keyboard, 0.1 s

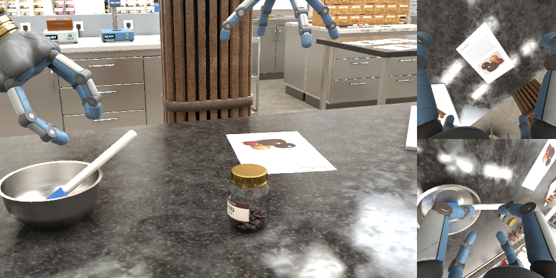R -242 223 767, 58 82 -1, 77 -55 -33, 79, tips 0 -50 179, 49 0 179, 0 49 179, -50 0 179. L 170 117 1072, 0 100 0, -97 0 -23, 195, tips 0 137 159, 138 0 162, 0 -138 162, -138 0 162. Camera 1291, 0 32 95, 100 1 0

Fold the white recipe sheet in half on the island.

R> d8 r12 s4 k1 j1 L> a7 f9 s1 e3 j1
